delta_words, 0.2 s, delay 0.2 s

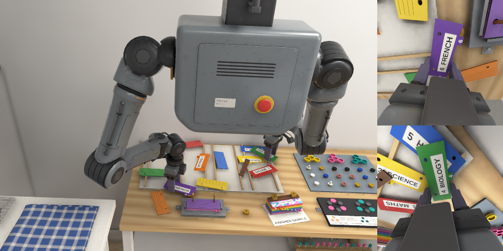R 434 903 1294, -1 100 1, 66 0 76, 50. L -20 905 1057, 0 100 7, -32 7 -95, 49. Base. Camera 1692, 2 51 86, 100 -5 0

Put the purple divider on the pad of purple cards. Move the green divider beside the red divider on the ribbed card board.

R right 2 down 1 away 1 tipaway 1 tipright 1 close 5 L right 1 away 1 tipaway 0 close 5 B500500500
